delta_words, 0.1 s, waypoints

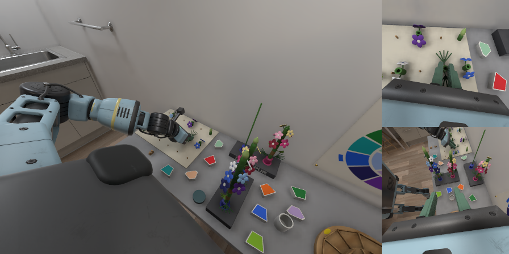R 306 194 100, -54 73 41, 61 0 79, 42. L -5 497 481, 54 73 41, 60 0 -80, 12. Base. Head 44 42. Camera 523, 0 67 74, 100 0 0

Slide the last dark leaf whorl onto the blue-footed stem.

R left 1 tipaway 0 L right 10 up 59 near 10 tipaway 0 close 12 B500500500 E499500
